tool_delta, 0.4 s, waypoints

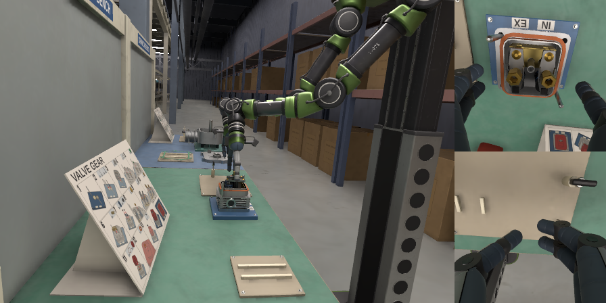R 23 296 1414, 1 100 0, -30 0 95, 18, tips 0 -18 145, 12 17 146, -12 17 146. L 45 290 1078, 1 100 0, 11 0 -99, 111, tips 0 65 146, 12 -63 147, -12 -63 147. Base. Camera 437, 1 19 98, 100 -6 0

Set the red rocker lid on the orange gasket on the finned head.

R499499500500500500501t500500500i500500500m500500500 L582608450503478473500t500499500i500500500m500500500 B500500500
